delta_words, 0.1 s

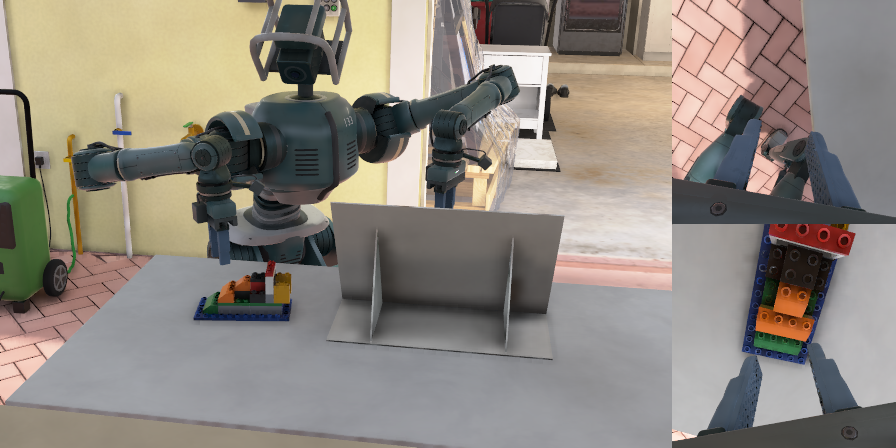R -228 613 1570, 4 100 0, 44 -2 -90, 41. L 249 608 1811, -1 100 0, -51 0 -86, 40. Base. Camera 737, 0 33 94, 100 -1 0

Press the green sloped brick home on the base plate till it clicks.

R left 12 down 12 cw 9 tipright 1 L right 0 B500500500
